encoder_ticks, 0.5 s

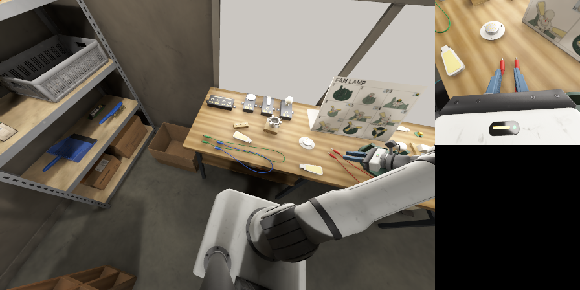R joints 53 56 83 47 71 40, 525 -353 51, 38 64 -67, 86 -51 0, 26. Torso joints 470. Base. Camera -11 171 707, 51 16 -85, 30 -95 0
2646,2683,2992,2581,2860,2508,26,470,0,0,2048

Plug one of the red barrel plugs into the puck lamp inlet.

2620,2689,3062,2632,2790,2465,26,470,0,0,2048
